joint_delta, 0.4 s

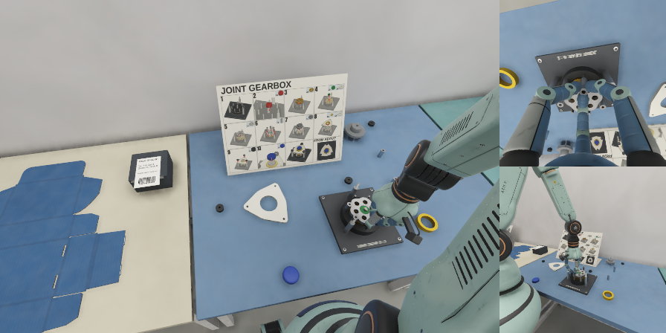R joints 36 12 140 9 23 -95, 248 -184 99, 1 -1 -100, 63 78 0, 9, tips 0 -11 146, 11 7 146, -11 7 146. Torso joints 306. Base. Camera 43 197 700, 59 -11 -80, -18 -98 0

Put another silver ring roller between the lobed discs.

R498519500507481494491t500508496i490493494m511495495 B500500500
